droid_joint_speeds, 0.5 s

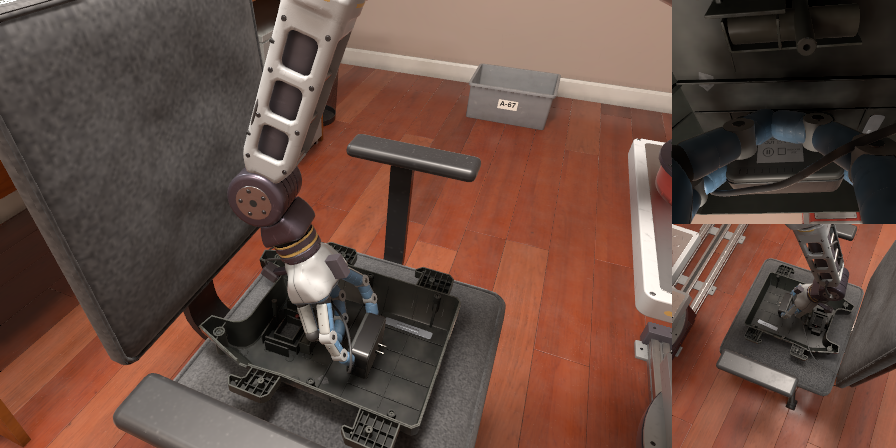R joints -21 66 95 14 46 99, 728 201 520, -47 0 -88, -1 -100 0, 0, tips 18 -10 143, 18 -1 139, -18 45 146, -18 -46 146. Torso joints 266. Base. Camera 552 634 1085, 33 -72 -61, -91 -41 -1

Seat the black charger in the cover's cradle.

[-0.08, -0.37, 0.52, -0.08, -0.77, 0.11, 1.00, 0.000, 0.000, 0.000, 0.000, 0.000, 0.000, 0.000, 0.000, 0.000, 0.000, 0.000, 0.000, 0.000, 0.000, 0.000, 0.000]
